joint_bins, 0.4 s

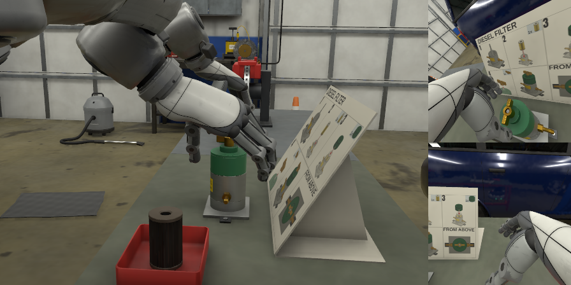R joints 88 58 -70 121 -126 76 -56, 589 -57 206, 22 48 -85, 91 -42 0, 96, tips 10 -5 134, 25 108 135, 7 107 135, -11 108 132. L joints 116 67 -119 130 65 -73 125, 609 242 192, 1 -1 -100, -82 -57 0, 71, tips 11 -6 133, 25 -95 135, 6 -93 135, -11 -94 131. Torso joints 604. Camera 539 -666 376, 4 97 -24, 100 -4 2

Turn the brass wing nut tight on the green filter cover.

128 128 128 128 128 128 128 237 128 128 128 128 128 128 128 128 128 128 128 128 133 183 129 141 110 157 116 172 128 128 128 128 128 128 128 128 128 128 128 128 128
